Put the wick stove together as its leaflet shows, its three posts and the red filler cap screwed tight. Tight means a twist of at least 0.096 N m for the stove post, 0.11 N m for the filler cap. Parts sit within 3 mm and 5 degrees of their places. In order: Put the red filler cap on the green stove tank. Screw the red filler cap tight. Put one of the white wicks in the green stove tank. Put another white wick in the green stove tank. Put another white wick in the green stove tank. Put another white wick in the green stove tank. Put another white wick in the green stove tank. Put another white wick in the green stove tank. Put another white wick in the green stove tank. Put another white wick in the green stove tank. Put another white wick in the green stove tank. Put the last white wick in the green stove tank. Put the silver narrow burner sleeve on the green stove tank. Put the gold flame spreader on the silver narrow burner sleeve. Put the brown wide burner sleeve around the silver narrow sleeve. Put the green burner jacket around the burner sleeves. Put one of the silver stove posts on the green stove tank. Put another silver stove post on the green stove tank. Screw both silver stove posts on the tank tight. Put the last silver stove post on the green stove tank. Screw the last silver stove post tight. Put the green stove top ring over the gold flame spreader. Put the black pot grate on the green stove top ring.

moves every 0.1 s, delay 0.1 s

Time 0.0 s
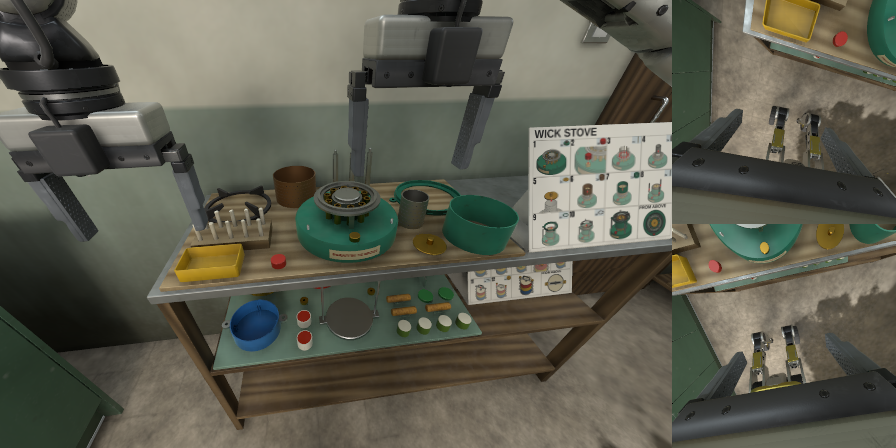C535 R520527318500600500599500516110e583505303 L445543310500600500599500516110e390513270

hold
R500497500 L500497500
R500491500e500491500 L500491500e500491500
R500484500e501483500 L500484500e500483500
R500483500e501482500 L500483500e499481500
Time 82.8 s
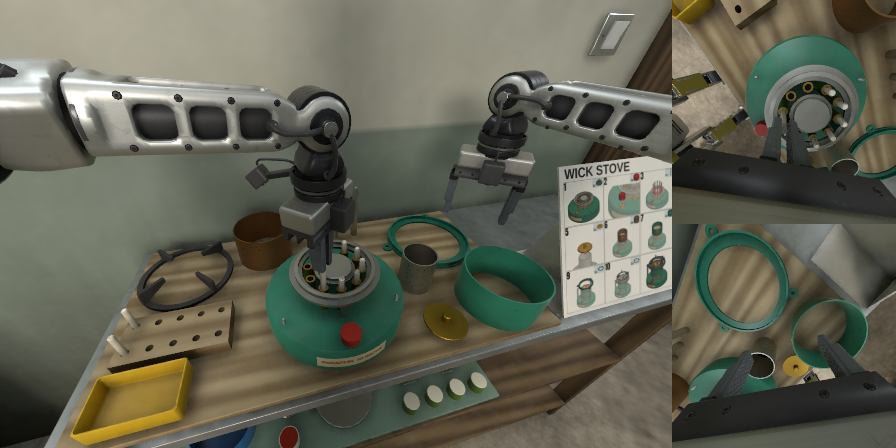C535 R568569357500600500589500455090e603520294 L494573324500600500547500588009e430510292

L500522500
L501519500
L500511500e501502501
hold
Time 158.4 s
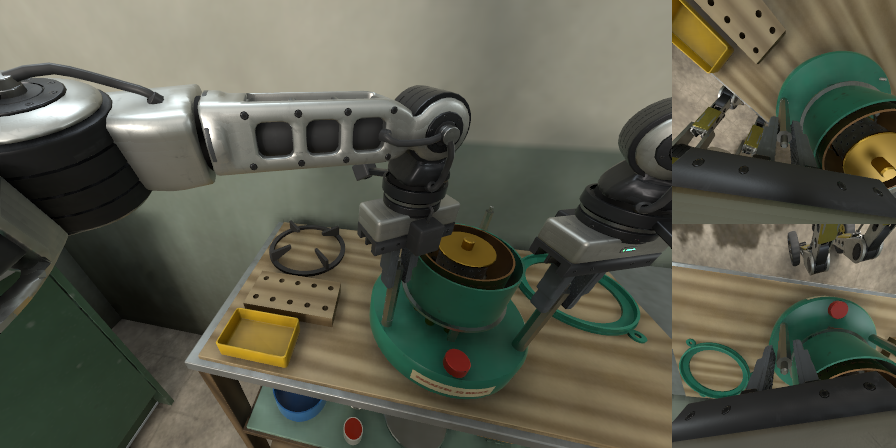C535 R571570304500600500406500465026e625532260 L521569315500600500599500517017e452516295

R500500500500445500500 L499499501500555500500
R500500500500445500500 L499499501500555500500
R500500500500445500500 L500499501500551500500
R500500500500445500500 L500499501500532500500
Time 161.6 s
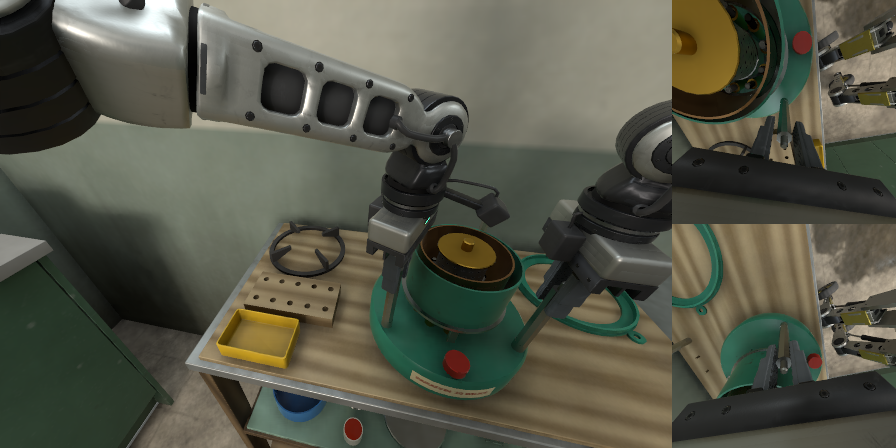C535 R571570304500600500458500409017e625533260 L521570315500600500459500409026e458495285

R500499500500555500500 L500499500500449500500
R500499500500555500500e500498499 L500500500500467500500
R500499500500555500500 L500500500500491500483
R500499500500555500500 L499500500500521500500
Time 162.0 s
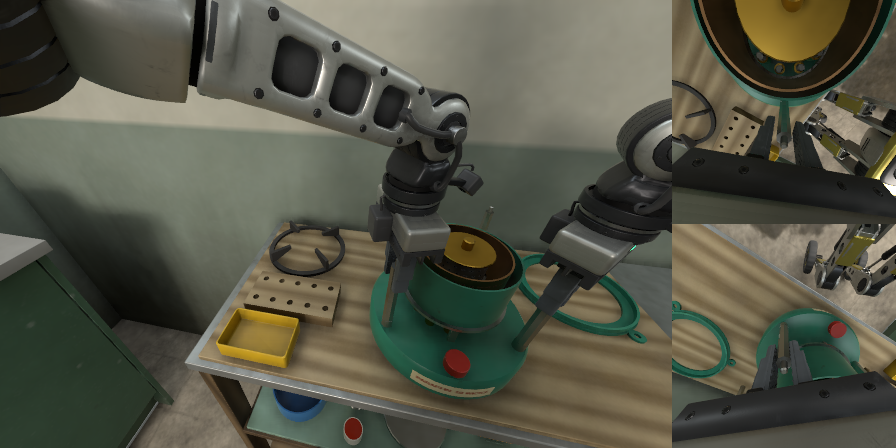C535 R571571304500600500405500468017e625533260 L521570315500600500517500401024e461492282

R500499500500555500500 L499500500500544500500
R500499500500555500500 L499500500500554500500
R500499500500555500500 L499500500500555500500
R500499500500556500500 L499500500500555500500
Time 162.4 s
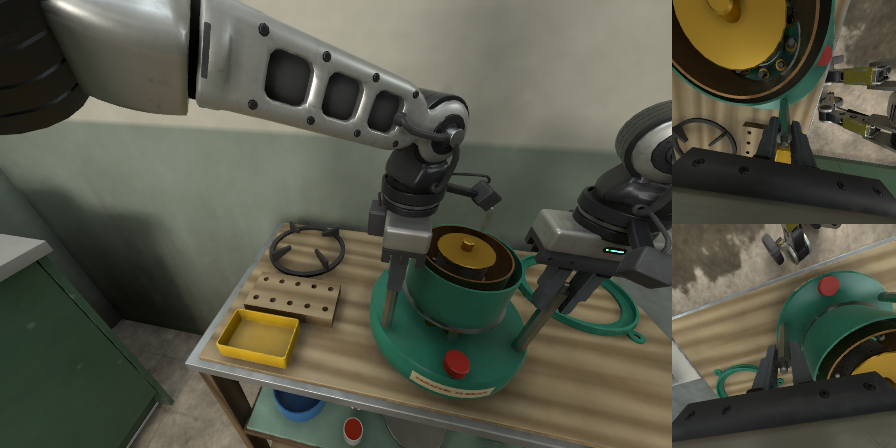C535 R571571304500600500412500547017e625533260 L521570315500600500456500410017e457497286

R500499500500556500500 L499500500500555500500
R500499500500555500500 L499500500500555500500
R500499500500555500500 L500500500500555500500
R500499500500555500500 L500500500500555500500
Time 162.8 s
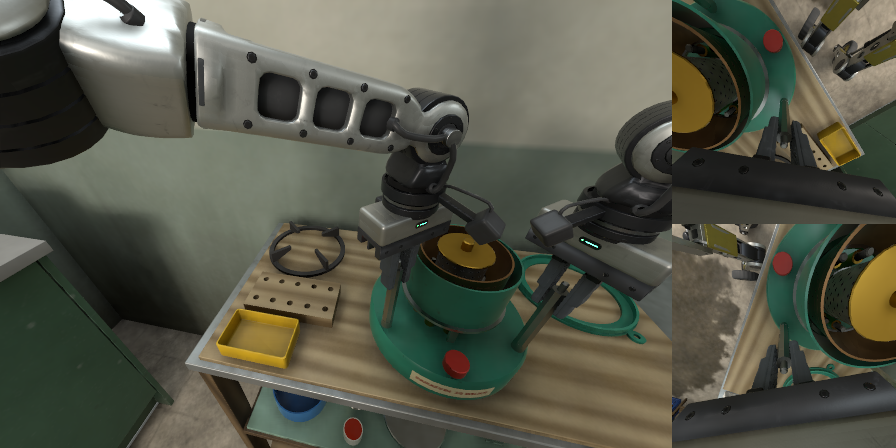C535 R571571304500600500474500597017e625533260 L521570315500600500404500471017e455502289

R500499500500551500500 L499500500500555500500
R500499500500532500500 L499500500500555500500
R500500500500508500514 L499500500500555500500
R500500500500479500509 L500500500500555500500
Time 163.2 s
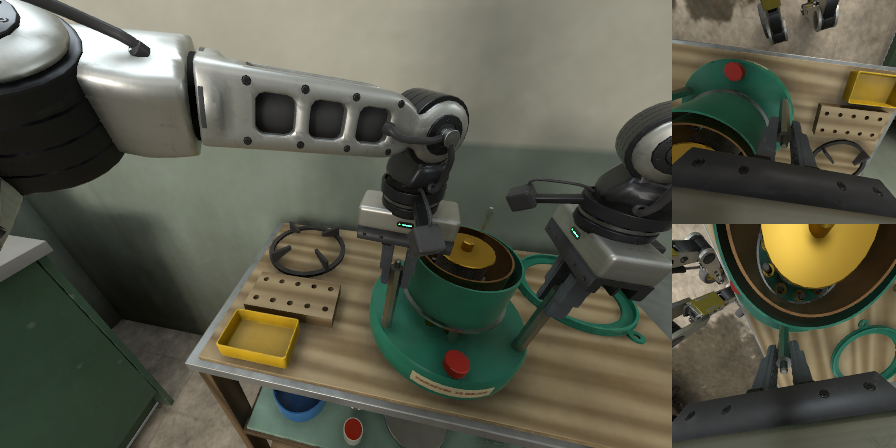C535 R571571304500600500532500595017e625533260 L521570315500600500413500550017e453507292

R500500500500456500500 L500500500500555500500
R499500500500446500500 L499500500500555500500
R499500500500445500500 L499500500500555500500
R500500500500445500500 L499500500500555500500
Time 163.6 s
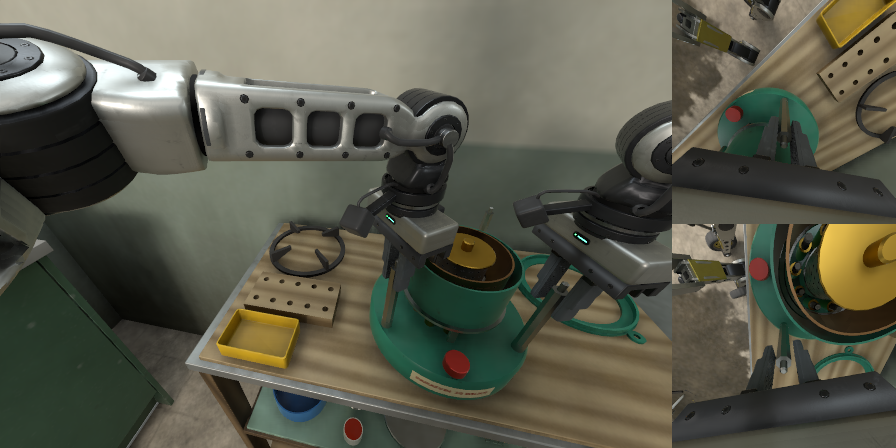C535 R571571305500600500470500595026e625533260 L521570315500600500477500597017e452511293

R500500500500445500500 L499500500500555500500
R500500499500445500500 L500500500500555500500
R500500499500448500500 L500500500500551500500
R500500500500467500500 L499500500500532500500
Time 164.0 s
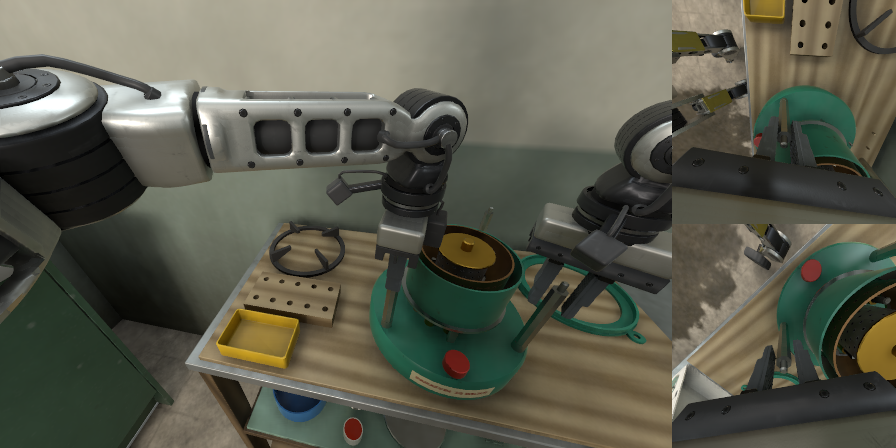C535 R571571304500600500410500544026e625533260 L521570315500600500555500584017e452515294

R500500500501488500500 L499500500500512500500
hold
hold
R500500501500478500500 L500500500500522500500
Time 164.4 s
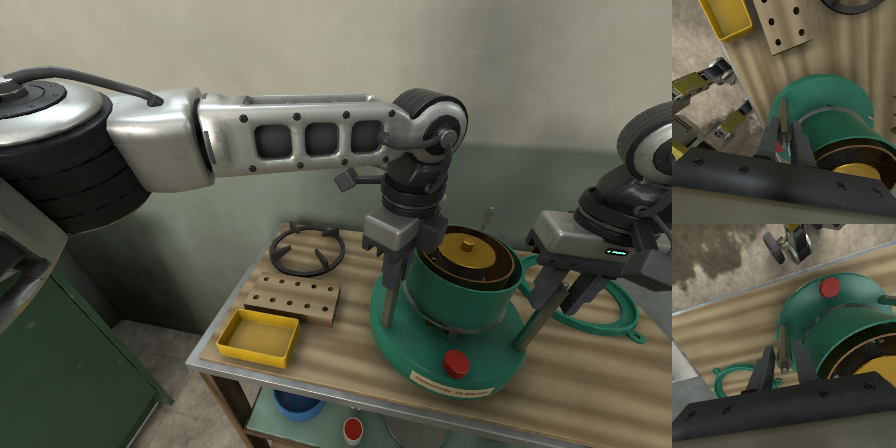C535 R571571304500600500403500525026e625533260 L521570315500600500570500571017e452515294

R500500501500455500500 L500500500500545500500
R499500500500445500500 L499500500500554500500
R499500500500445500500 L499500500501555500500
R500499500500445499500 L499500500500555500500
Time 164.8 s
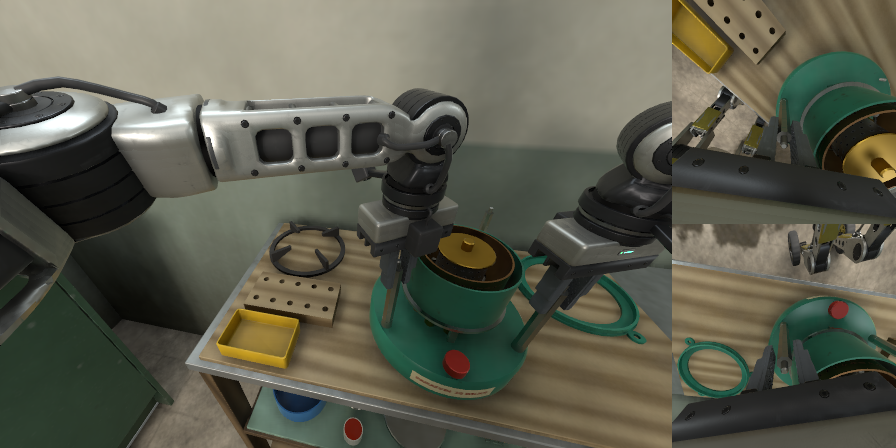C535 R571571304500600500407500464026e625533260 L521570315500600500599500517017e451518295

R500499500500445499500 L500500500500555500500
R500500500500444500500 L500500500500555500500
R500500500500444500500 L499500500500551500500
R500500500500445500500 L499500500500532500500
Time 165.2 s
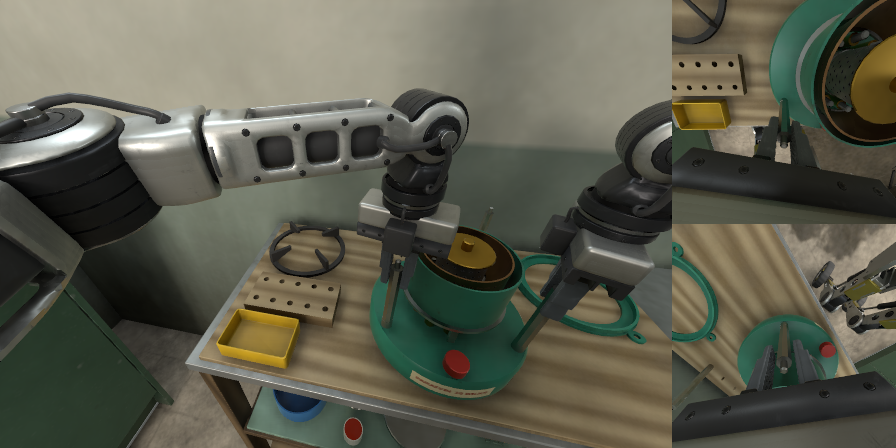C535 R571571305500600500463500407026e625534260 L521570315500600500580500440017e452520295

R500500500500445500500 L499500500500508500514
R500500500500445500500 L500501500500481500509
R500500500500448500500 L500500500500460500500
R500500500500467500500 L500500500500451500500
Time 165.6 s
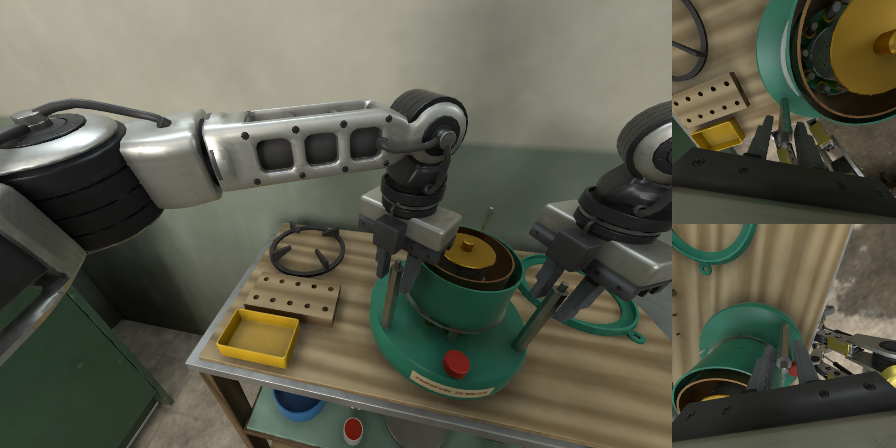C535 R571571305500600500542500409026e625534260 L521570315500600500581500441026e452520295

R500500500500491500483 L500500500500449500500
R500500500500521500500 L500500500500449500500
R500500500500544500500 L500500500500449500500
R500500500500554500500 L500500500500449500500e500492498
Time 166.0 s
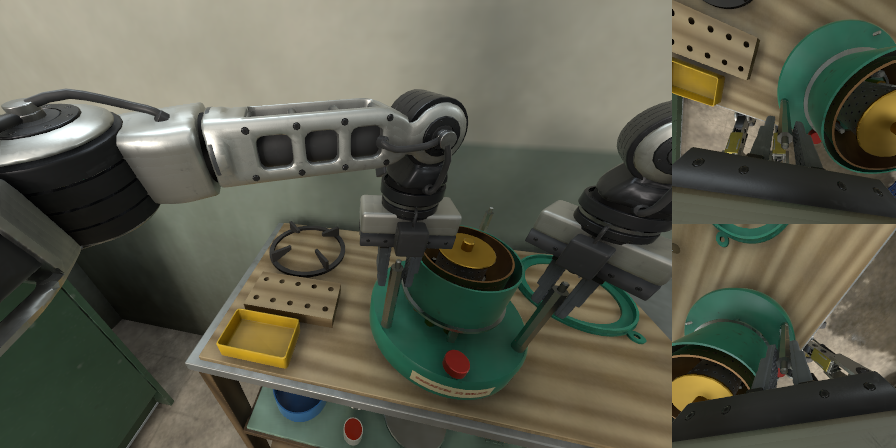C535 R571571305500600500540500408017e625534260 L521570315500600500599500513026e452518295

R500500500500555500500 L500500500500449500500
R500500500500555500500 L501500500500450500500
R499500500500555500500 L500500500500450500500
R500500500500556500500 L500500500500449499500
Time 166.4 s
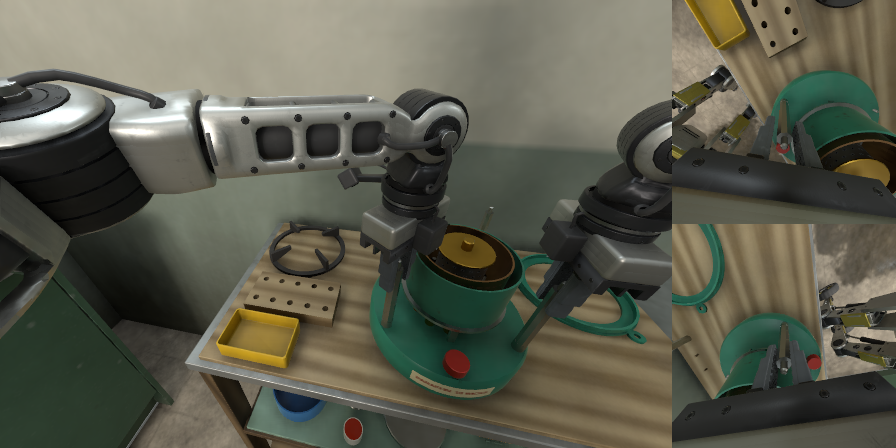C535 R571570304500600500460500408017e625534260 L521570315500600500564500577026e452515294

R500500500500556500500 L500500500501449499500
R500500500500556500500 L500500500500449500500
R500500500500555500500 L500500500500449500500
R500500500500555500500 L500500500500449500500
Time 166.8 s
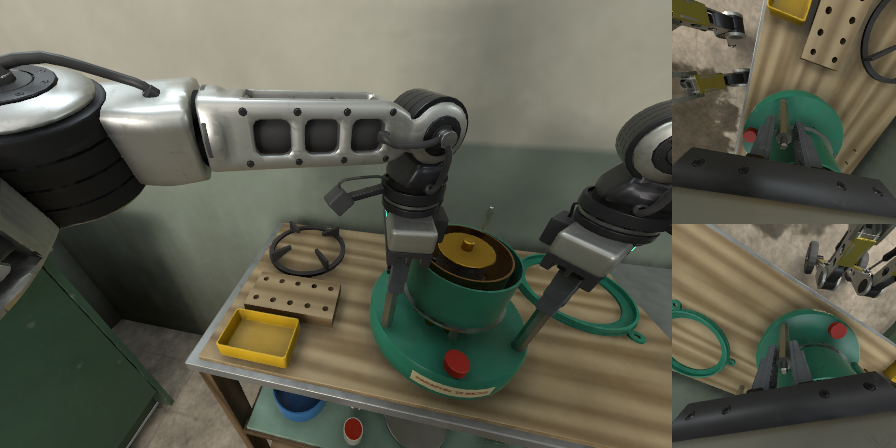C535 R571570304500600500406500467017e625534261 L521570315500600500493500600026e452512294

R500500500500556500500 L500499500500453500500
R500500500500556500500 L500500500500470500500
R500500500500555500500 L500500500500492500483
R500500500500555500500 L500500500500519500500
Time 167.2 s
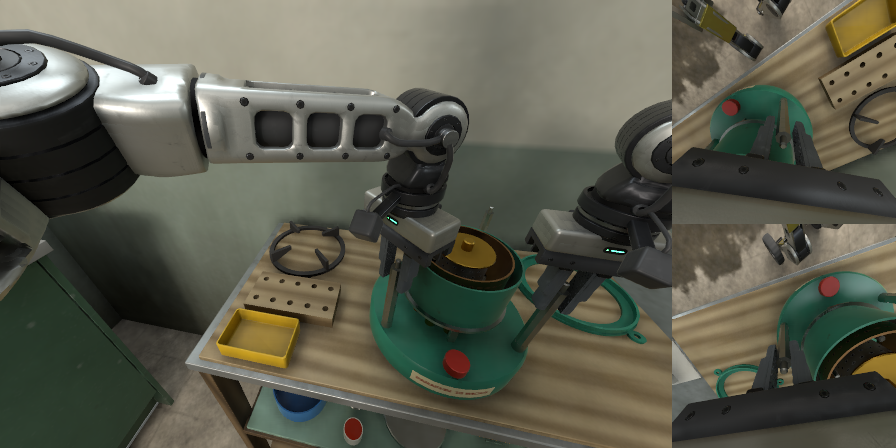C535 R571570304500600500411501546017e625534261 L521570315500600500442500582026e452510293

R500500500501556500500 L500500500500540500500
R501500500500557500500 L500500500500550500500
R500500500500557500500 L500500500500551500500
R500500500500556500500 L500500500500551500500e499503501
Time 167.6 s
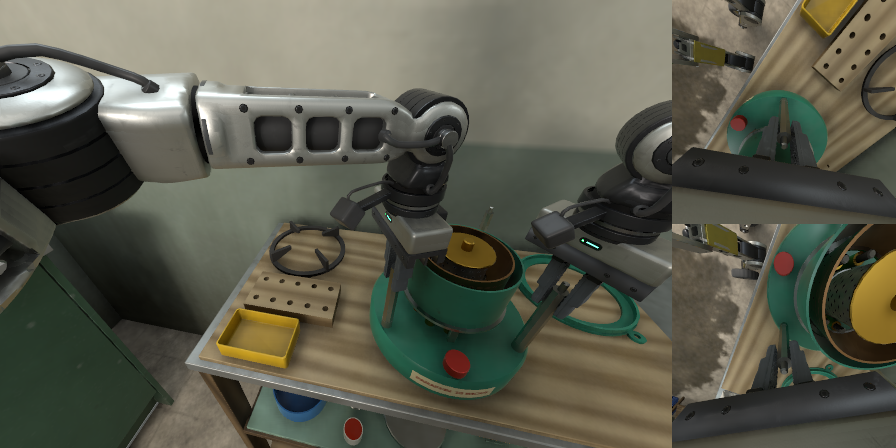C535 R571570304500600500473500596018e625534260 L521570315500600500496500600017e452513294

R500500500500552500500 L500500500500551500500
R500500500500534500500 L500500500500551500500
R501500500500513500514 L500500500500551500500
R500500500500503500508 L500500500500551500500
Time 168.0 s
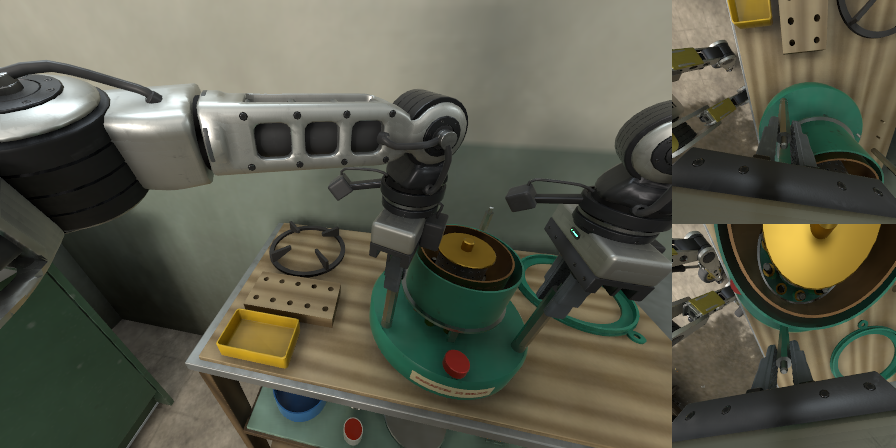C535 R571571304500600500532500595018e625534261 L521570315500600500566500575017e451515295

L500500500500551500500
L500500500500552500500
L500500499501552500500
L500500499501552500500
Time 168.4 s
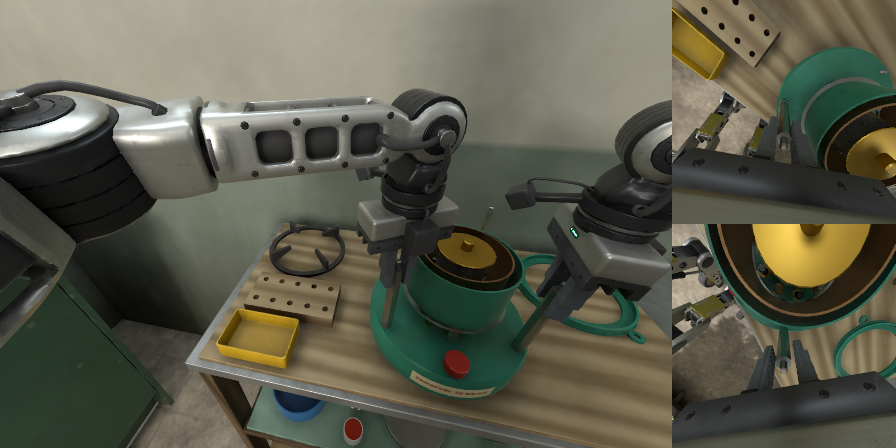C535 R571571304500600500533500594026e625534260 L521570315500600500599500510017e452518295

L499500499500552500500
L499500500500552500500
L500500500500549500500
L500500500500531500500
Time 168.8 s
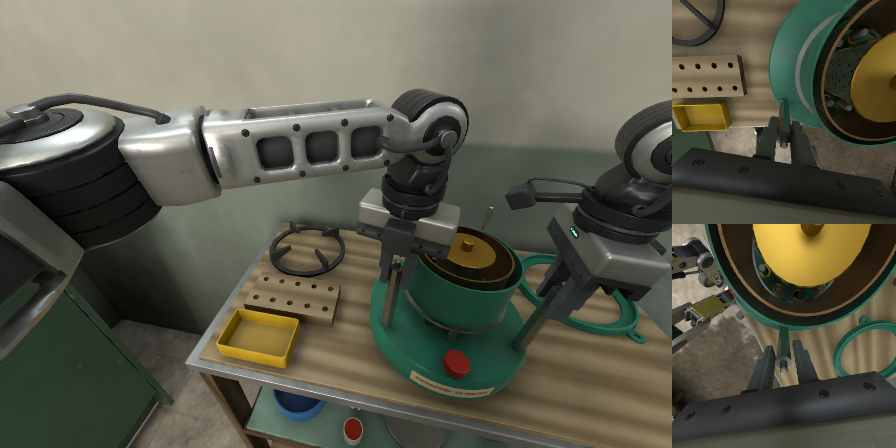C535 R571571304500600500533500594026e625534261 L521570315500600500580500439017e451520295

L500500500500512500515
L499500500500503500508
hold
L500500500
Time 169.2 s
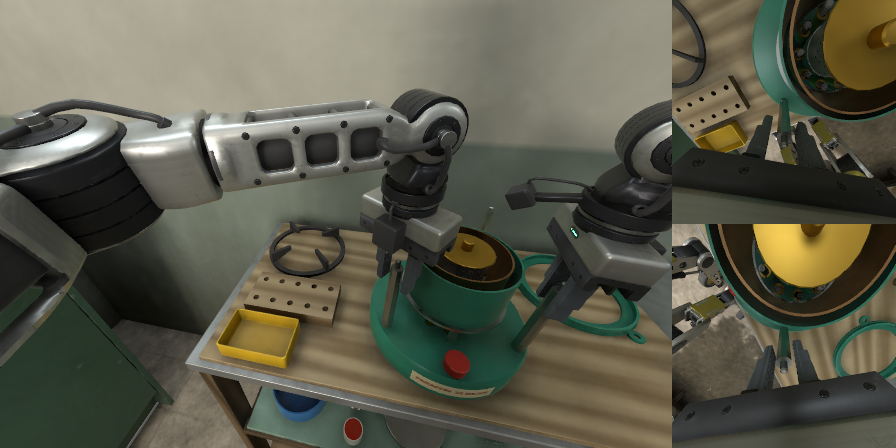C535 R571571304500600500533500594026e625534261 L521570315500600500567500426026e451520296

hold
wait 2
R500486500 L500488500
R500474500 L500477500
R500474500500499500500 L500476500
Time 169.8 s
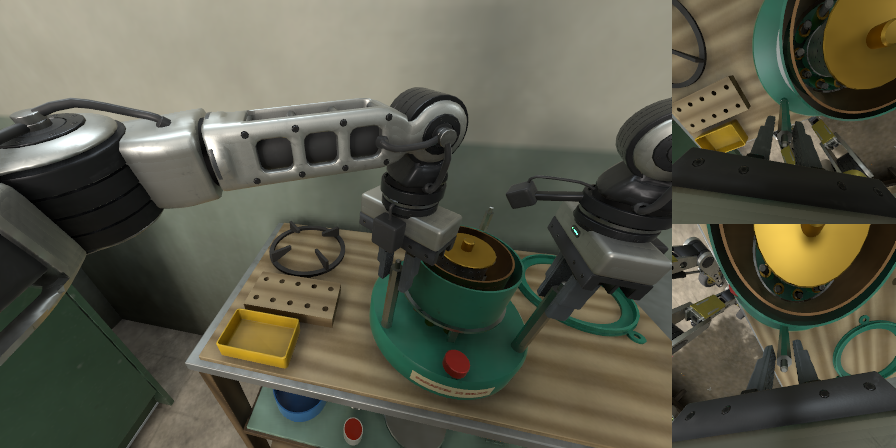C535 R571567304500600500533500594026e624535263 L521567315500600500567500426026e452518295

R500481501500498500500 L500481500
R501483502500497500500e498498508 L500484500
R500483502500497500500e498491505 L500484500e501495498
R501484504500493500500e499486503 L498484502500498500500e502493498
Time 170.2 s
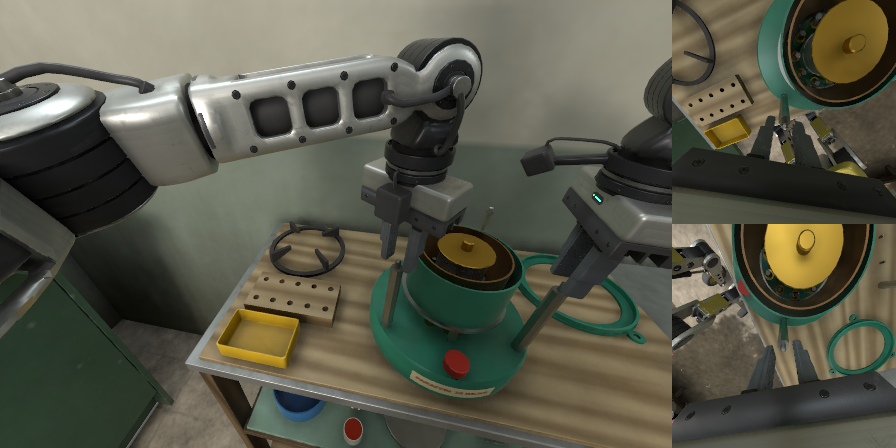C535 R571558305500600500530500595026e623534266 L521559315500600500567500426026e452515294

R503487512500477500500e498487505 L489487508500492500500e493492498
R505490521500460500500e496490508 L479491515500484500500
R506495528500450500500e494494513 L468501522500477500500
R507499531500445500504e494499514 L462509526500472500540
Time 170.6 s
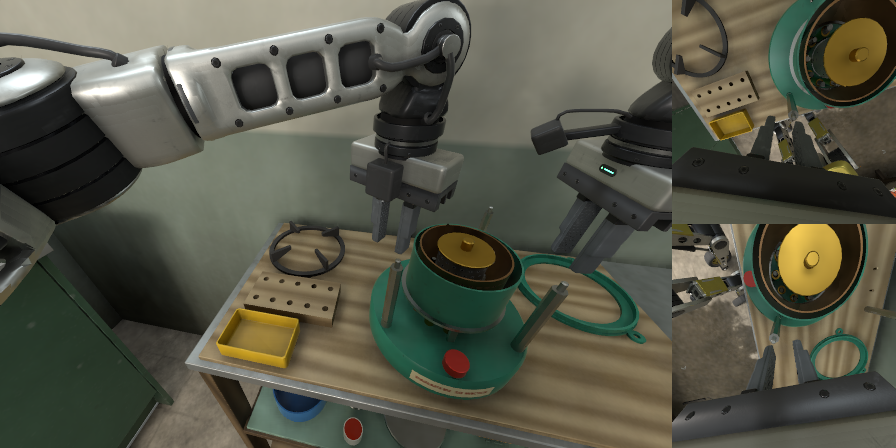C535 R573553311500600500489500599026e622529270 L515554320500600500578500437026e447512294

R507503531501443500500e493500514 L460515527500471500540
R508504531501443500500 L461517527500471500540
R508505531501443499500 L462519526500472500510
R507507531501442499500 L462520526500472500500
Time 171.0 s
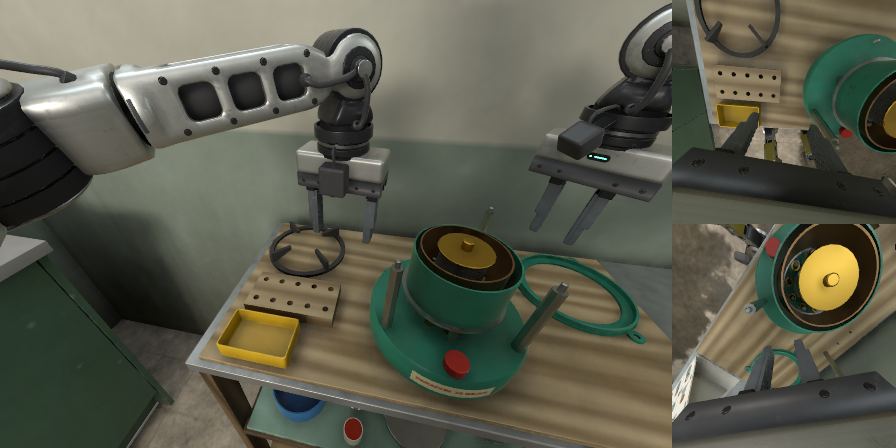C535 R576554325499600500419500558030e618530277 L498560331501600500597500476068e435516295

R507508531501442500500 L462520526500473501500
R507508531501443500500 L465519524500475501500
R507509531501443500500 L473515518500480500500
R507509531501443500500e489500515 L482511512500487500500
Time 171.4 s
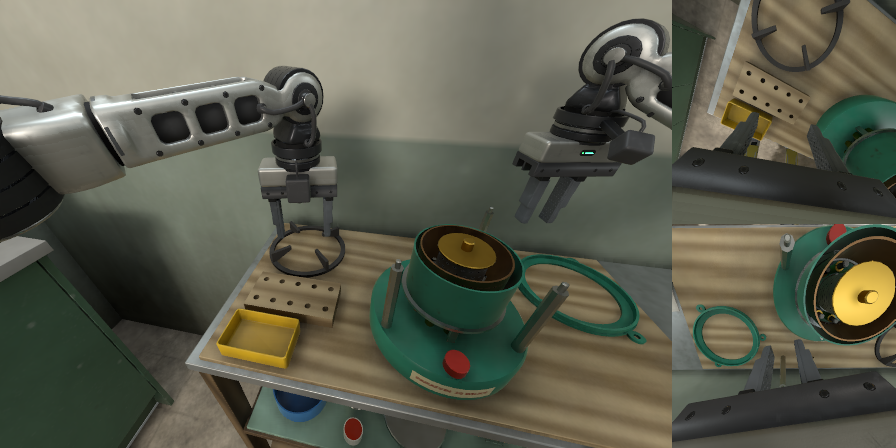C535 R579557338500600500403500478030e614532283 L482569342500600500599500515068e428520294

R507509530500443500500e488498515 L492505506500494500500
R507509530501442500500
R507510531501442500500
R507511531501443500500 L500499500
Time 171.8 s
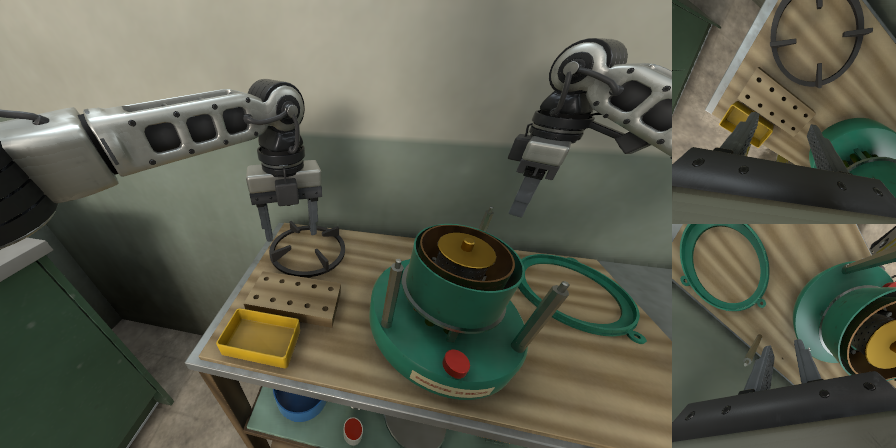C535 R582561351499600500453499412030e609531290 L479570344500600500597500523068e427521294

R507511531501443500500
R507511531501443500500e482491517
R507511530501444499500
R507509529501447499500
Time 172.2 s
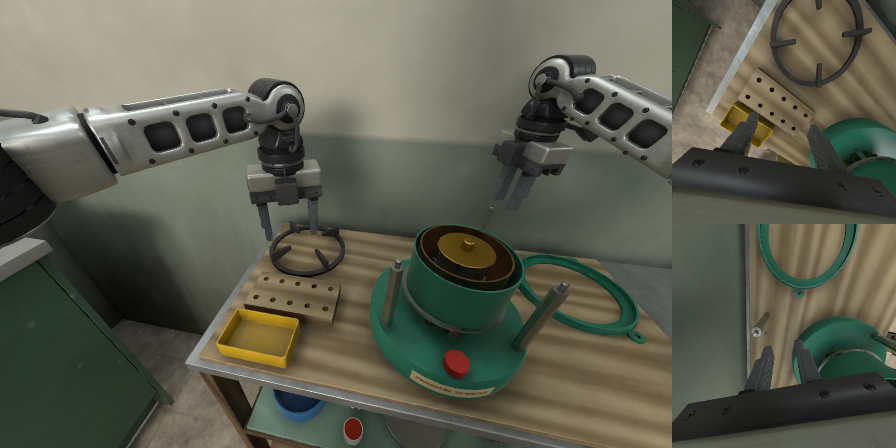C535 R586566364499600499534500406030e601529297 L479571344500600500597500523068e427521294

R505509523501458500500
R503506516501470500500
R502503508501484500500
hold
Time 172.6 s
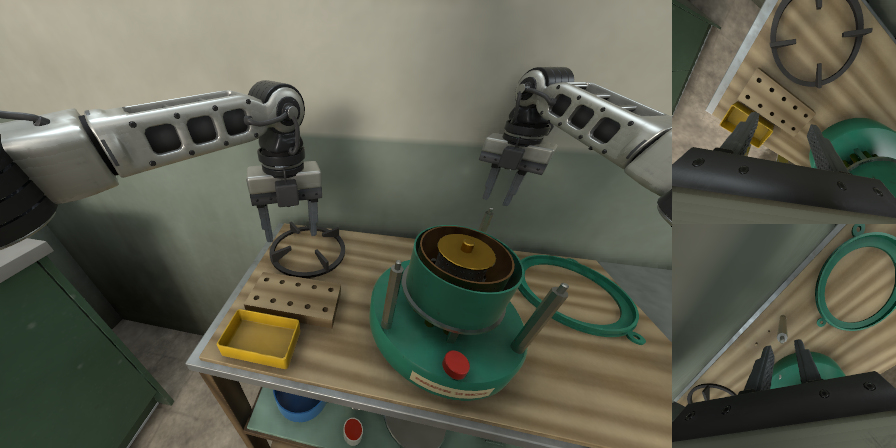C535 R588569373500600500578500438030e594529302 L479571344500600500597500523068e427521294

hold
hold
hold
R500511500
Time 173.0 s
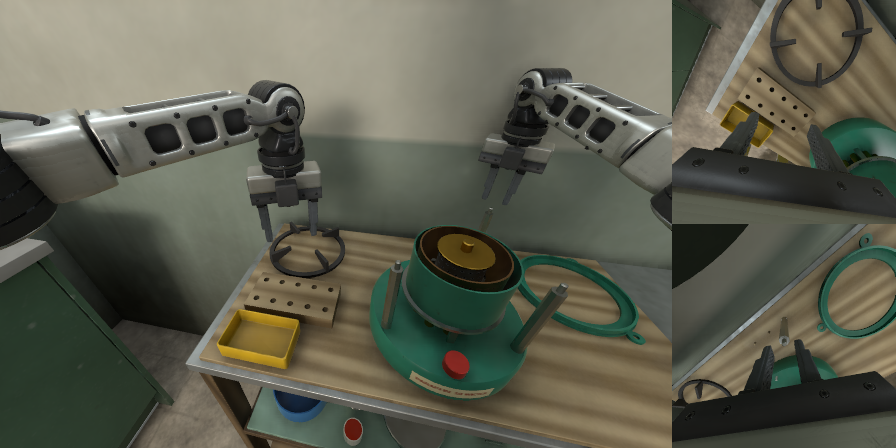C535 R588569373500600500579500439030e594529302 L479571344500600500597500523068e427521294

R499523499
R499531499
R499532500
R500525500
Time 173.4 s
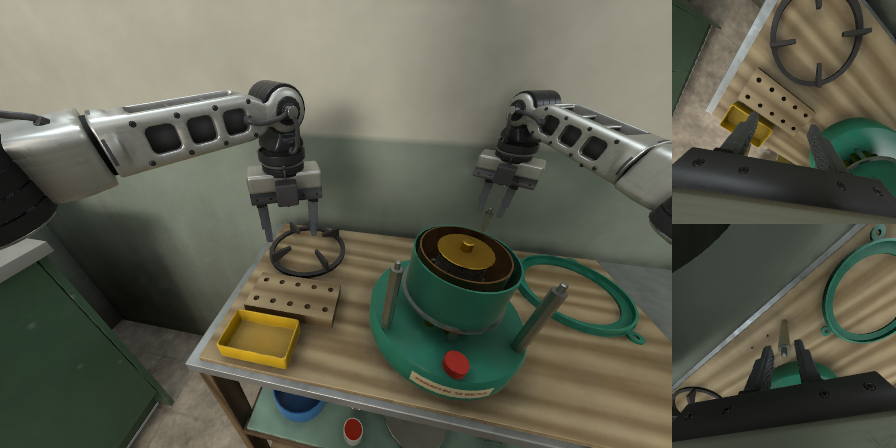C535 R587581373500600500579500439030e596534301 L479571344500600500597500523068e427521294

R500515500
R500506500
hold
hold
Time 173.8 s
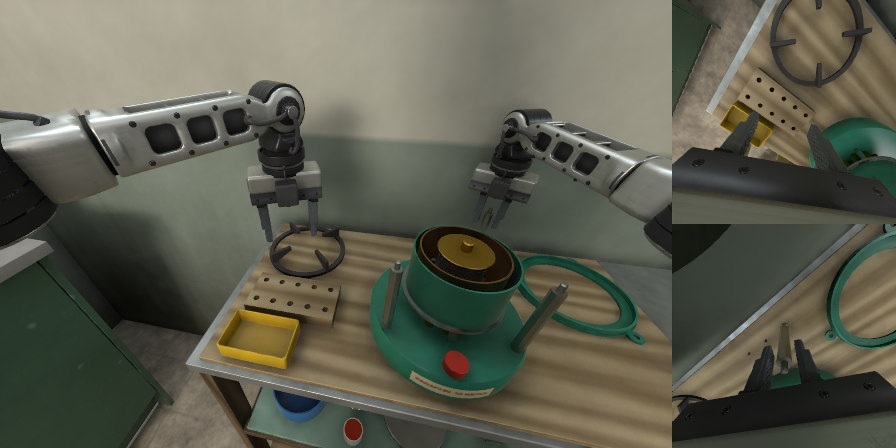C535 R587585373500600500579500439030e596536301 L479571344500600500597500523068e427521294

R500500500500500500480
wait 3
R500500500500500500492
hold
hold
R500488500
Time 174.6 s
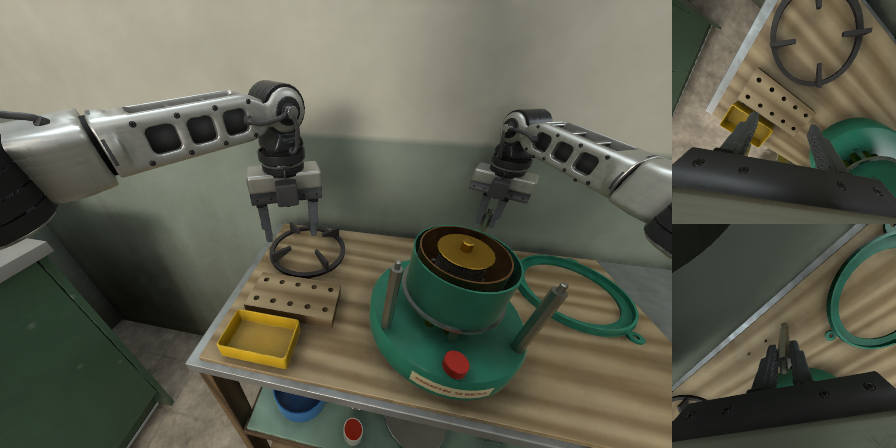C535 R587585373500600500579500439017e596536301 L479571344500600500597500523068e427521294

R499476499500499500500
R494465497500495500500
R488461493499491499500
R477465486500483500500
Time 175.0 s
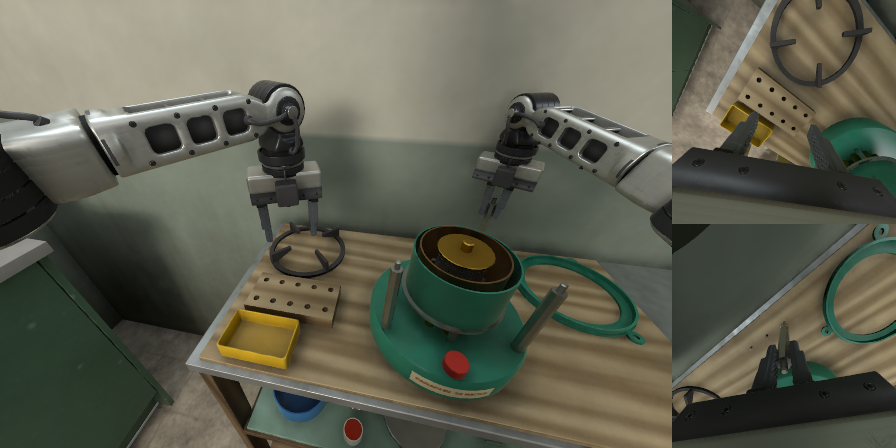C535 R586574372500600500582500443017e596530301 L479571344500600500597500523068e427521294

R468473480500476500500
R463480476500472500500
R460485475499470500500
R458489475499469500500e501493498
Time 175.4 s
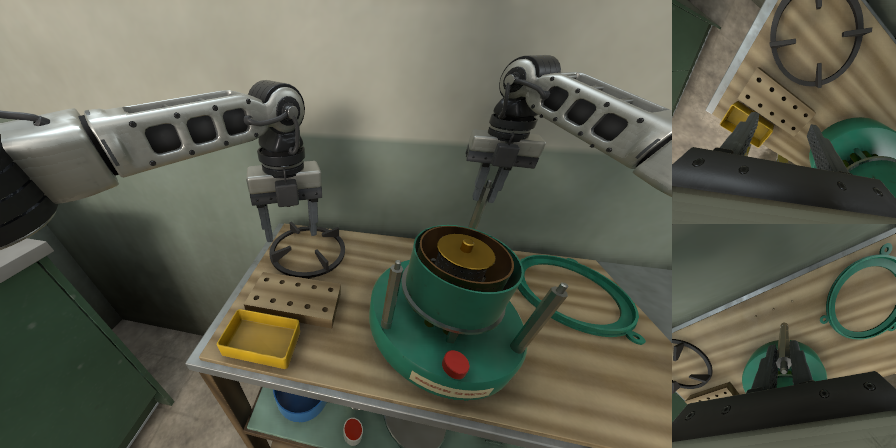C535 R572563363501600501597500475017e599528299 L479571344500600500597500523068e427521294

R460492476499470501500e499490500
R469495481499476501500
R478498487500484501500
R488500493500492500500
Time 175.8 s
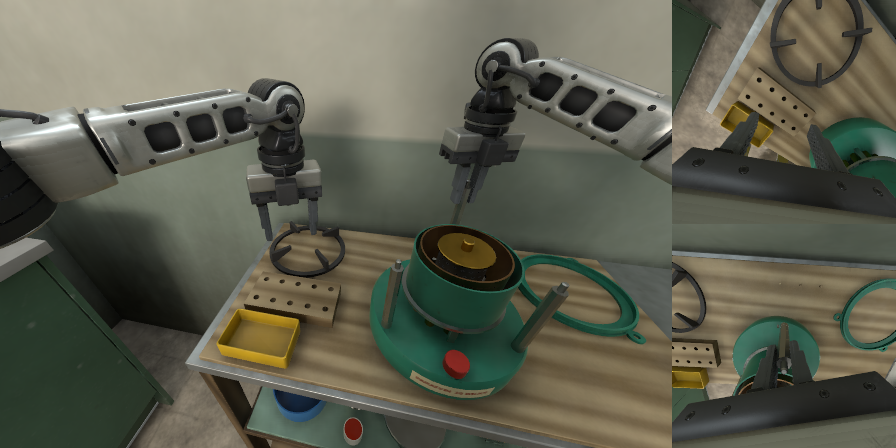C535 R557559354500600500599500514017e599525299 L479570344500600500597500523068e427521294

hold
hold
hold
hold
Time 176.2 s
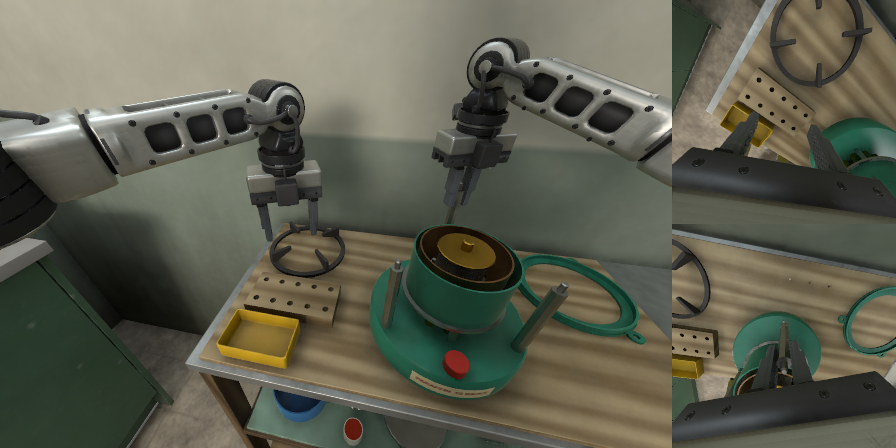C535 R555559353500600500598500518017e598525299 L479571344500600500597500523068e427521294

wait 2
R500510500
R499519500
R499521500
R500517500
